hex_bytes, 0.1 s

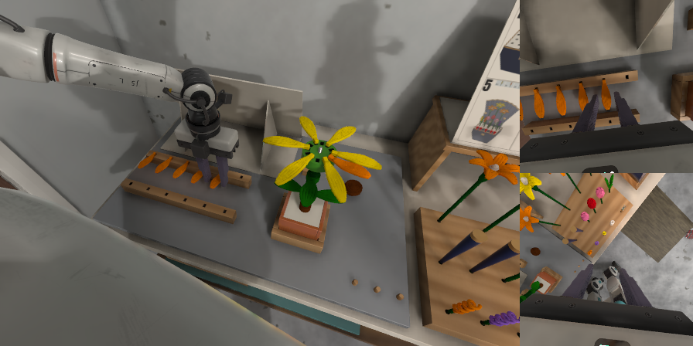R 390 228 14, 0 100 0, 20 0 -98, 63. L -116 504 399, -1 100 0, 95 0 -31, 37. Base. Head 28 50. Camera 1331, 0 77 64, 100 0 0

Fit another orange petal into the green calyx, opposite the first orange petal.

80080080080080080081D801801807800800800B53800800800800800
